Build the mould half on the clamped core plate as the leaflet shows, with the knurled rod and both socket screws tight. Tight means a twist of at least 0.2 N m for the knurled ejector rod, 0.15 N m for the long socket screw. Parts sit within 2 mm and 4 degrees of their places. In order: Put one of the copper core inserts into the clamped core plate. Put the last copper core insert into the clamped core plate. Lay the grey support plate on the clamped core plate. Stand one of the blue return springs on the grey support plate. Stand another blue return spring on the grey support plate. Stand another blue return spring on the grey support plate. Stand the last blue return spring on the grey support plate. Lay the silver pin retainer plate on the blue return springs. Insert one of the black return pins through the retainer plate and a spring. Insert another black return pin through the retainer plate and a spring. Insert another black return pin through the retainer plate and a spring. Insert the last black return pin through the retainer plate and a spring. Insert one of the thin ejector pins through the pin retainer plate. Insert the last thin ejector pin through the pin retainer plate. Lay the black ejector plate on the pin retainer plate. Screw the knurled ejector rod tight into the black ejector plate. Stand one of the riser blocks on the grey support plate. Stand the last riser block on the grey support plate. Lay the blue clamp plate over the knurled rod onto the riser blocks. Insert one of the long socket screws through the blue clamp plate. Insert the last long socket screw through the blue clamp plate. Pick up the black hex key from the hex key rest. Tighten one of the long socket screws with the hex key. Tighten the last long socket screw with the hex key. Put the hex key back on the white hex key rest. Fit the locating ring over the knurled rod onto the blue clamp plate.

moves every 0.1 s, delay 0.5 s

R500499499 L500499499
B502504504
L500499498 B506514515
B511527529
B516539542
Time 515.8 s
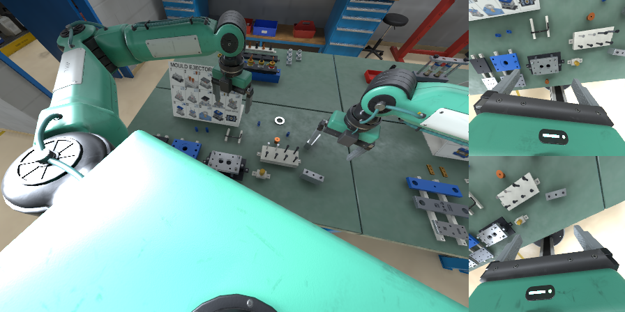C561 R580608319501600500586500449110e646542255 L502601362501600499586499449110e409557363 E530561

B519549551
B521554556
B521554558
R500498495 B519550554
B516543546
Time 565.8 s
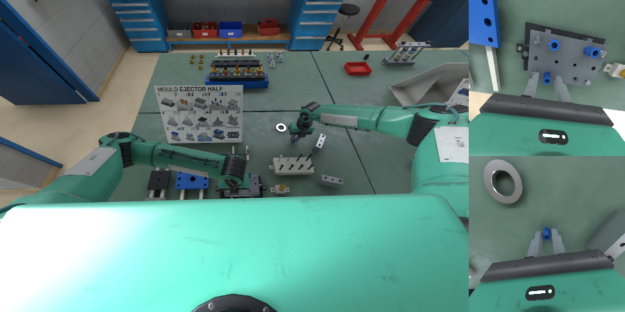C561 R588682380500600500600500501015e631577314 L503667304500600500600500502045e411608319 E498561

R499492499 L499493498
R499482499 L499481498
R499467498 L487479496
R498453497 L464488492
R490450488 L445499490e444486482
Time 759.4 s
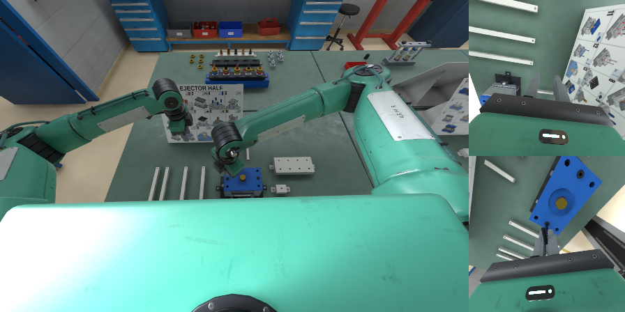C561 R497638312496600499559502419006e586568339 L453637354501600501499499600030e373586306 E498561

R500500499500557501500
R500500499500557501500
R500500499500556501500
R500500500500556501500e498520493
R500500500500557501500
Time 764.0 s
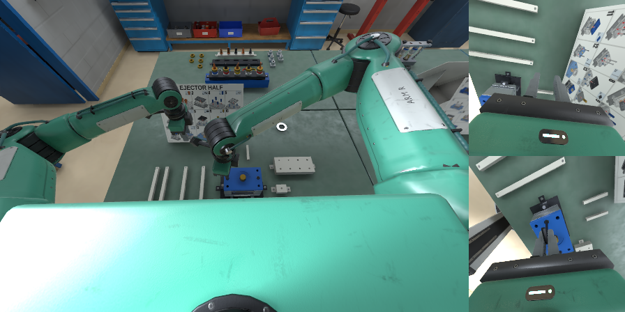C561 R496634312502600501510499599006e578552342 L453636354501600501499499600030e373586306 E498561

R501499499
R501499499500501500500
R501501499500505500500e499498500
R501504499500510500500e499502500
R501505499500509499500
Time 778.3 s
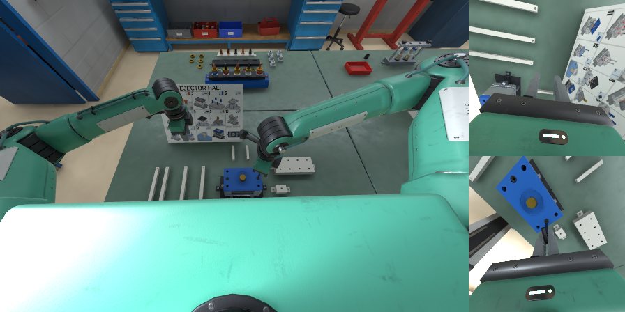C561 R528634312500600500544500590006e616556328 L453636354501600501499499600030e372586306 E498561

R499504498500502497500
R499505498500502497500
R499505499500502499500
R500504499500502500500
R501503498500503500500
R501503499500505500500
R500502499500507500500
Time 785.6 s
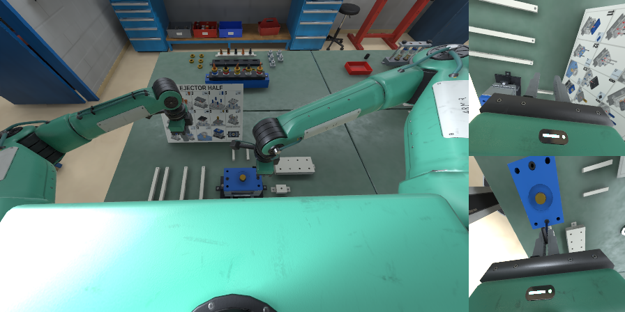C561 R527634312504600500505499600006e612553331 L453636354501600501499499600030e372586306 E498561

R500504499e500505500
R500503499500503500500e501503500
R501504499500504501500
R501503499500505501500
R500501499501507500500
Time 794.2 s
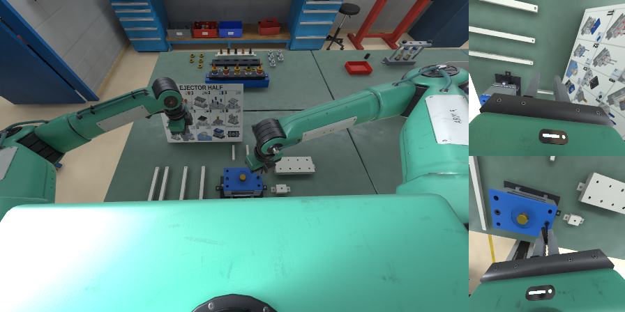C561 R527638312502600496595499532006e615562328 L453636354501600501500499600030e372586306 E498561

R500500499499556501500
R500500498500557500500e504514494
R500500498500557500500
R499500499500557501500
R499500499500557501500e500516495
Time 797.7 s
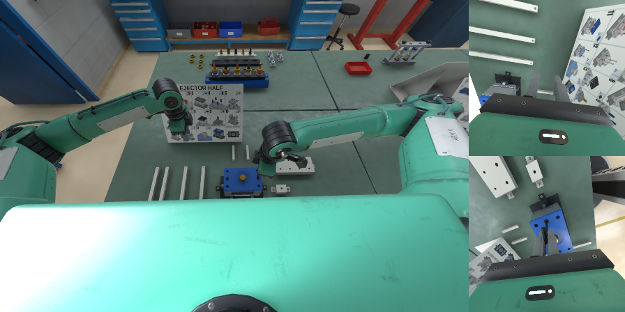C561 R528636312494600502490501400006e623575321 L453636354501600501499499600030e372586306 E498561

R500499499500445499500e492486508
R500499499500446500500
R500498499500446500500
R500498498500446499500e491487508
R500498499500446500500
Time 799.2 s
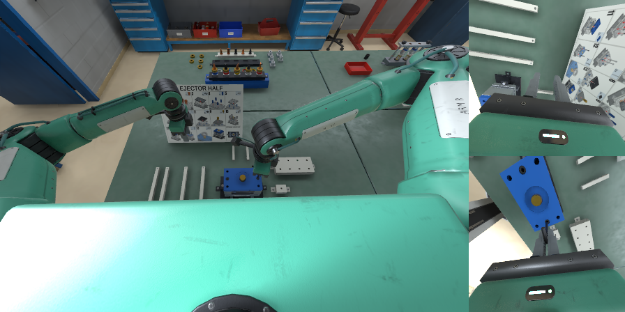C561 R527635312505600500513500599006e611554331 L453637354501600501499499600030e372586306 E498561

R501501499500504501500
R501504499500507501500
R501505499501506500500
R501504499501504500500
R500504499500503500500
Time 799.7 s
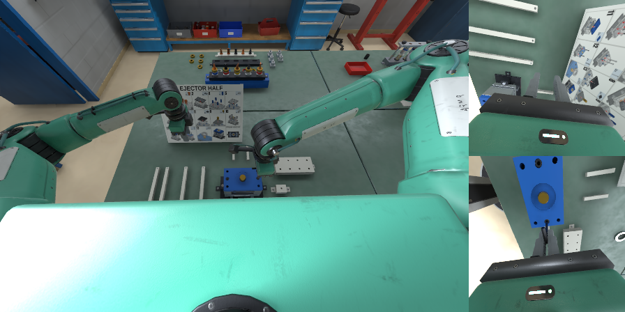C561 R527635312506600501494500600006e610552332 L453637354501600501499499600030e372586306 E498561

R500503499500503500500
R500503499500505500500
R501502499500508500500
R501501499500522500500
R501500499500541501500
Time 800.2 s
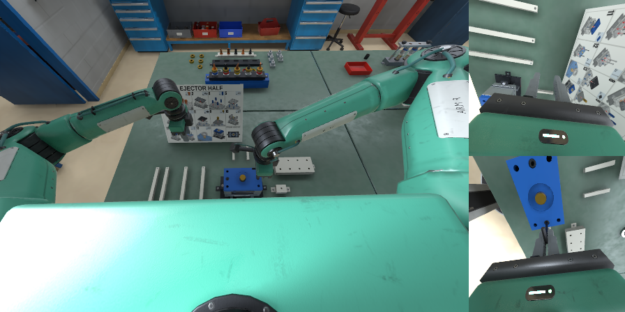C561 R528637312505600501504499600006e611554332 L453637354501600501499499600030e372586306 E498561

R501500499500552501500
R501500499499553500500e508513494
R500500499499554500500
R500500499499555500500
R501500499500555501500e511513491
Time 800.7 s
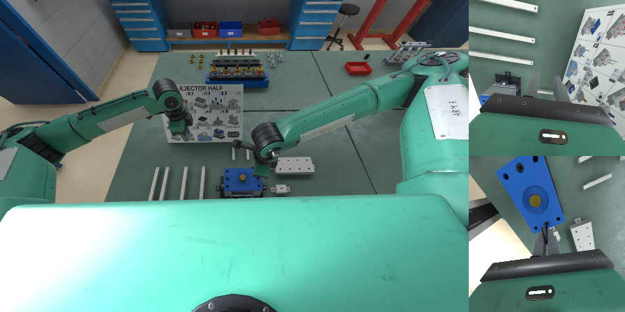C561 R528639312505600499531499595006e611557331 L453637354501600501499499600030e373586306 E498561

R501500499500554501500
R500500499500554501500
R500500499499554500500e508511493
R500500499499555500500
R500500499500555500500
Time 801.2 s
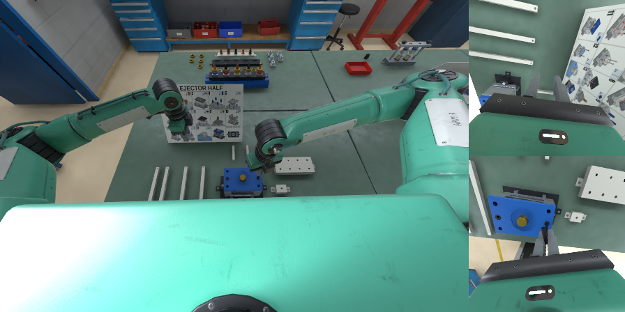C561 R528639312501600495597500523006e616564327 L453637354501600501499499600030e372586306 E498561

R500500498500554501500
R500500499500555501500
R500500499500555501500e502514494
R500500499499554501500
R500500499499541500500
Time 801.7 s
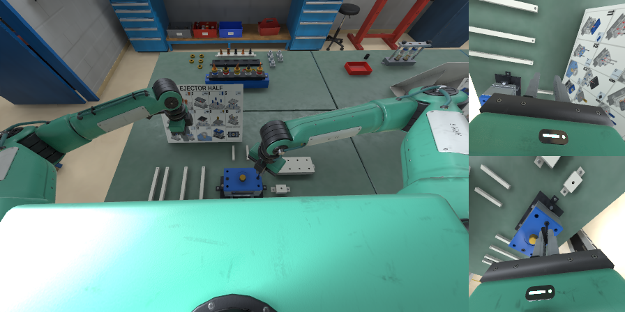C561 R528639312495600498561501421006e622573322 L453637354501600501499499600030e372586306 E498561

R500500499500524500500
R500500499500515500500
R500500499500512500500
R500500499500512500500
R500500499501512500500
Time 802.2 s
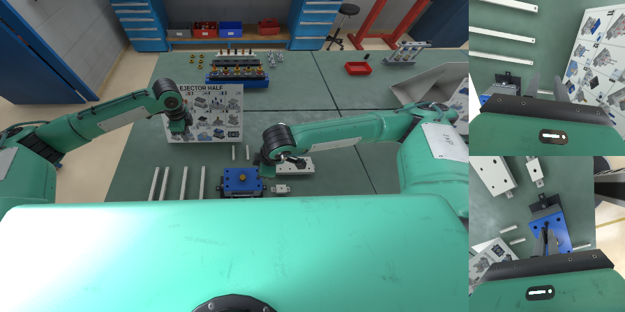C561 R528639312494600503476501403006e624579319 L453636354501600501499499600030e372586307 E498561

R500500499501512500500
R500500499500512500500
R500500499500512501500e501501499
R500500499500512501500
R500500499500510501500
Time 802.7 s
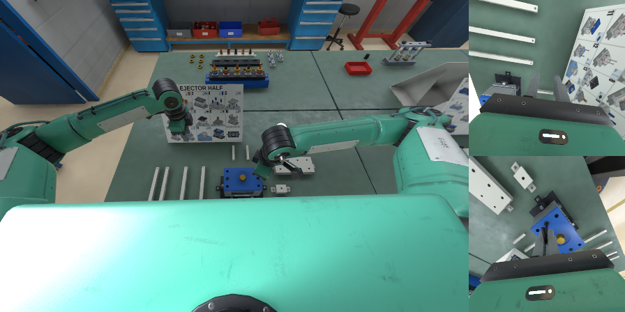C561 R528639312495600504449501414006e623583318 L453637354501600501499499600030e372586307 E498561

R500499499500499500500
hold
hold
hold
hold
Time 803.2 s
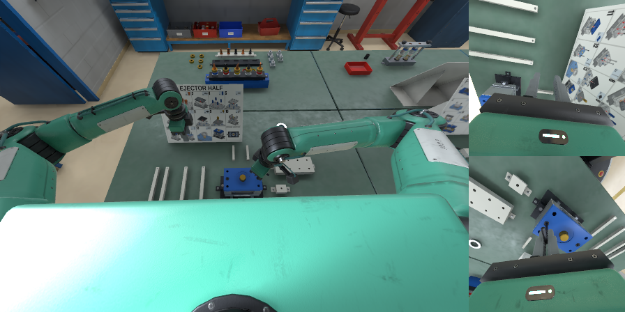C561 R528639312495600505432501427006e623585318 L453637354501600501499499600030e372586307 E498561

R500496499
R500492499501499500500
R499485502501495501500
R498481506501489503500
R494483515501475507500
R490488523503460511500
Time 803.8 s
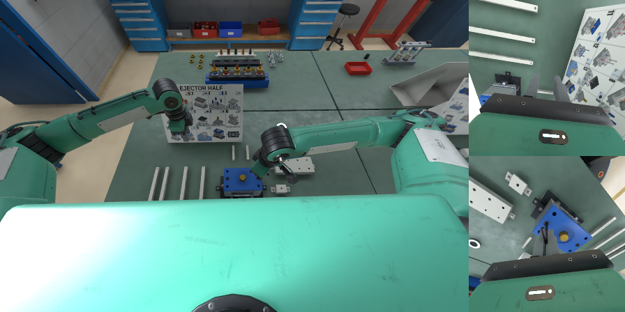C561 R528639312495600505434501425006e622585318 L453637354501600501500499600030e372586307 E498561

R488493527506453514500
R488496529509452515500e518491489
R489499528512453516500e514494489
R489502527515454516500e511500490 L501499499
R489506527517456516500e507505492 L511500498500500495500
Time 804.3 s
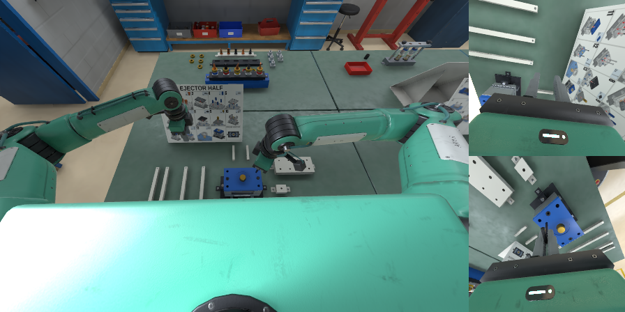C561 R526631317487599504458498409006e625579318 L453637354501600501499499600030e373586307 E498561

R489510527519458516500e503509494 L522501498500500490500
R489512526521461516500 L536503497501500484500
R490514524522464515500 L548504496501500478500
R490515523522467515500 L557504495501500474500
R491515521521471514500 L562503496501500471500e514529494
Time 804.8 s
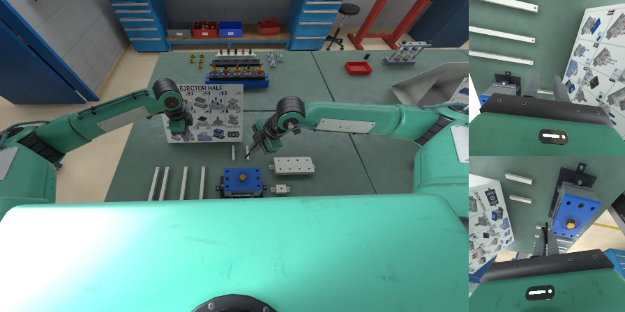C561 R519631333458591499543519412006e632575313 L454636354502600501499499600030e372586307 E498561

R492514517519476511500 L562502496501500471500e515530493
R495511511515484508500 L553501496501499475500e516529492
R497506506509491505500 L541501496501500480500e514524493
R498502502504495502500 L528500497501500486500
R499500500502498501500 L516499498501500492500
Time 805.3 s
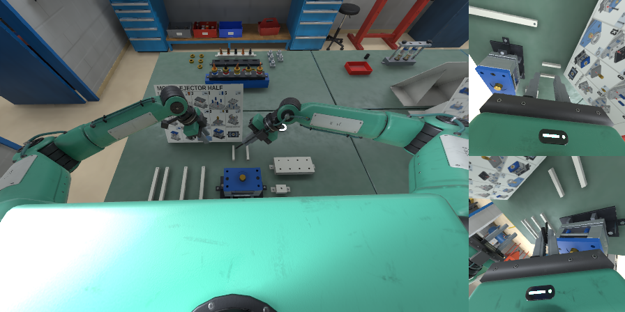C561 R514638347436577495574560471006e632582310 L478639353538592502499499600030e376595305 E498561

L508499499501500495500
L504499499
hold
hold
hold
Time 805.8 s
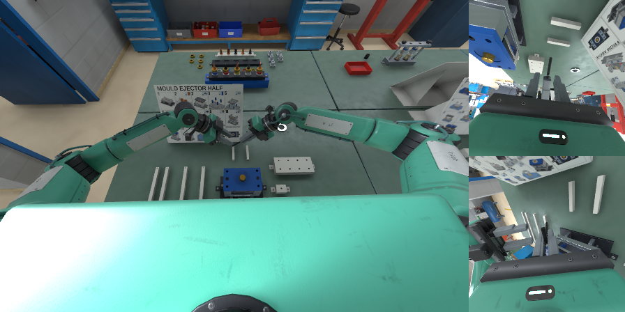C561 R511643352429570493570571500006e630589309 L500640351569573503498498600030e383609302 E498561

hold
R499499499
L498500499
R499499499
L499499499
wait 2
L505507502498498500500
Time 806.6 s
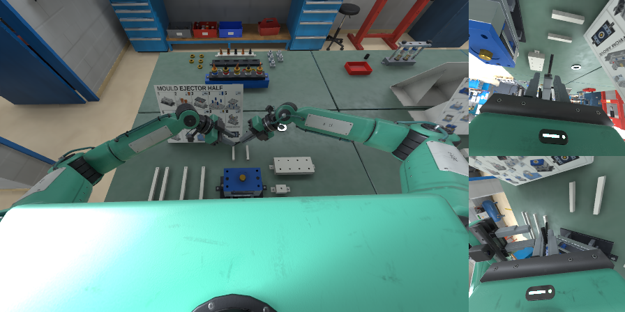C561 R511643352429570494570571501006e630589309 L502640351571570503498498600030e384610301 E498561

L510516505497497501500
L513517504
L513514502
L508508499
R499499498 L503503498
L500500499
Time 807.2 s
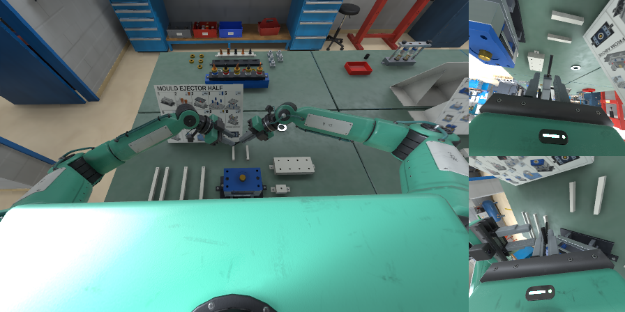C561 R511643352429570494570571501006e630589309 L502641352571570503496499600030e385611301 E498561

hold
hold
L500499499500500500470
hold
hold
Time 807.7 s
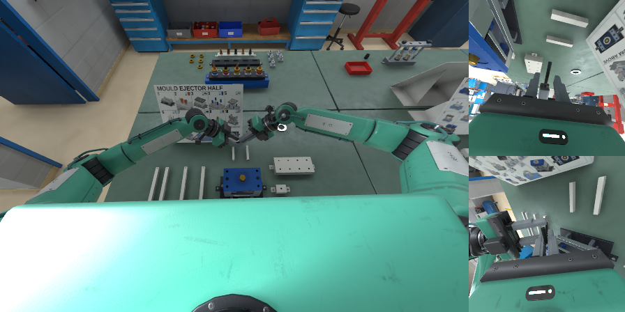C561 R511643352429570494570571501006e630589309 L508648353570571503495501600030e390614302 E498561

hold
hold
hold
R500499499500500500519
hold
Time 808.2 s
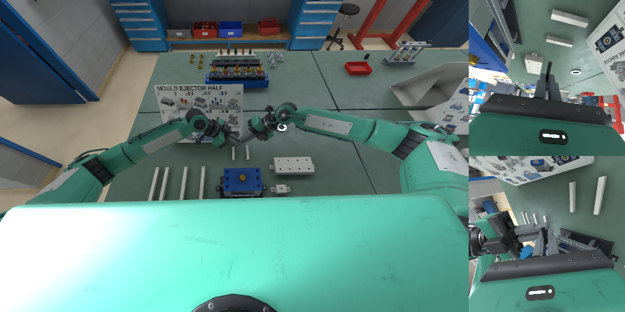C561 R511643352429570494570571501006e630589309 L508648353570571503495501600006e390614302 E498561

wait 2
R504494499
R513486500
R526486508500500496500
R540496520501500491500
R547509532501500487500 L500503500500500504500
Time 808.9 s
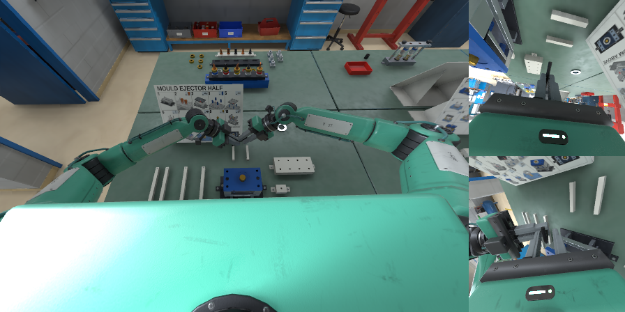C561 R511643352429570494570571501025e630589309 L508648353570571503495501600006e390614302 E498561

R547523539501500483500 L500511501500500510500
R544532543502500481500e487491517 L501522503500500518500
R543534543502501480500 L500532504500500527500
R545533543502501480500 L499536505500501533500
R546532542502500480500 L499537505500501535500e549487534
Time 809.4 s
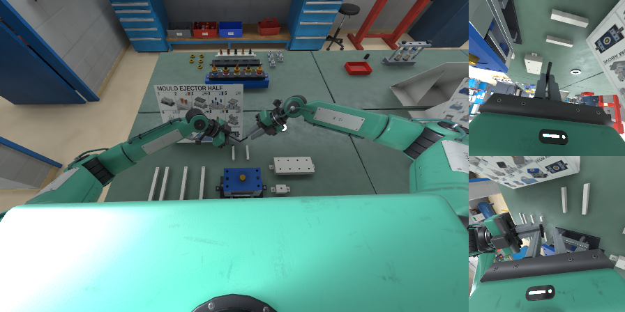C561 R522639357433574495575567501025e635584307 L508648353570571503495501600006e390614302 E498561

R545532542503500480500 L499535505501500531500e549489528
R543531542503501481500 L498533504501500524500
R540528539503501482500 L498529502501501515500
R534524532502500484500 L498520500501500507500
R524520523502500488500 L499512498
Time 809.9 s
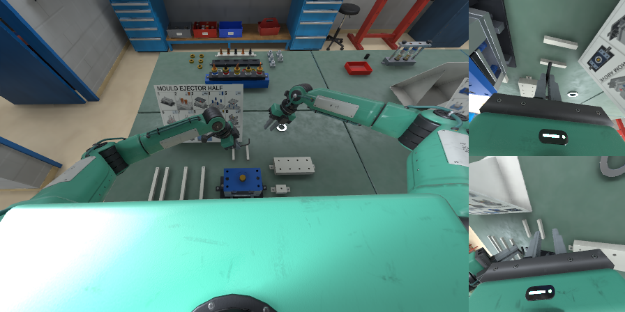C561 R548655379462592496592538501025e629581314 L508662355538593502496500600006e404611313 E498561

R512517511501500493500 L499505498
R504513503501500497500 L500502499
R500507500 L500500499
hold
hold
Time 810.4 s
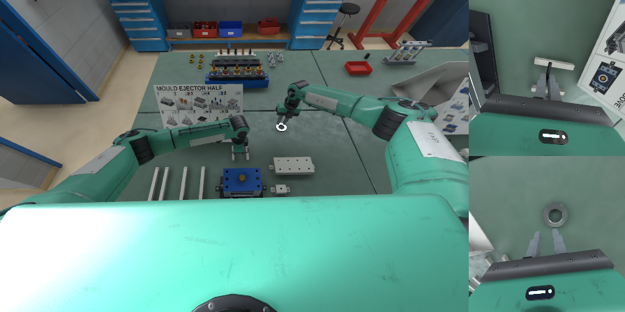C561 R571671401493600499600507501025e615582323 L508679356500600502498498600006e422610321 E498561

hold
R499499499
hold
L499501499504501498500
L499503499509501496500
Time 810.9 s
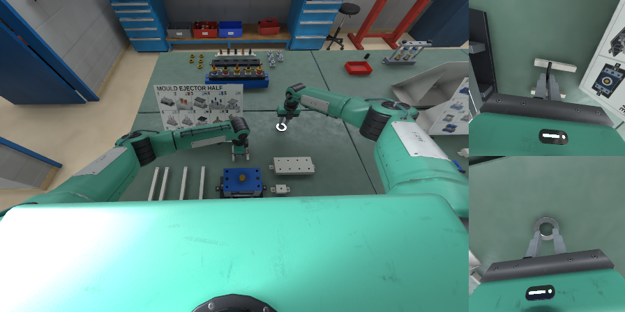C561 R574677404499600500600501501025e610585325 L508681356500600502497498600006e423610320 E498561

L499504499509501496500e490509490
L499504499506501497500e496511490
L499504499e500510493
Le502505497
L500500499
hold
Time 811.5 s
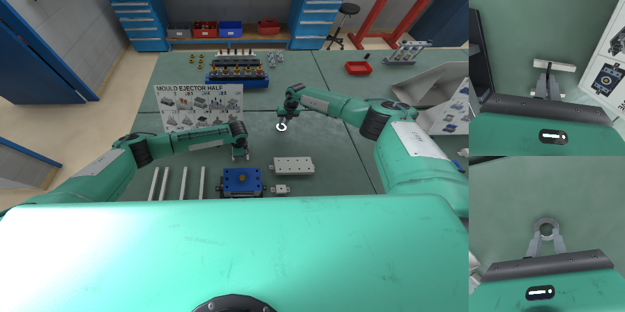C561 R574677404499600500600501501025e610585325 L508682356503599510498490599006e420611319 E498561

hold
R499498499500500500540
R499498499500500500540
R499498499500500499540
R499499498500500499523
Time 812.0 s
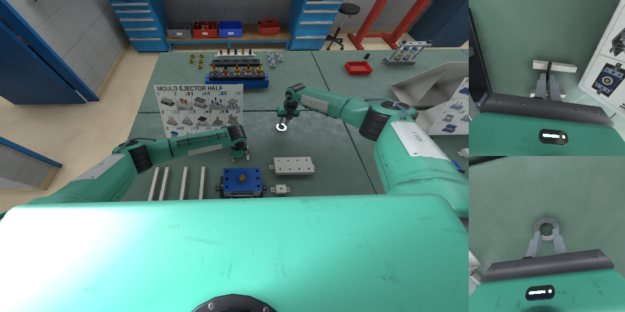C561 R575677404499600500600500501025e610585325 L508684357505599514498486599006e419615316 E498561

hold
hold
R500500499
R499506499
R498513498
